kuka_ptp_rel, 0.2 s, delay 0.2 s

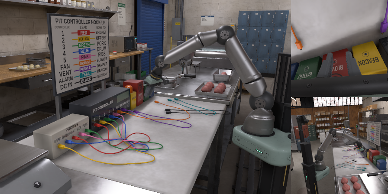R joints 52 27 11 94 -22 37 35, 469 -455 88, 19 -38 -90, 89 46 0, 27. Torso joints 430. Camera 1083 930 478, -38 -89 -26, -92 39 1

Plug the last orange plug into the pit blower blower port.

PTP_REL {A1 2.87, A2 0.59, A3 -1.59, A4 0.46, A5 0.88, A6 -0.96, A7 -1.08}
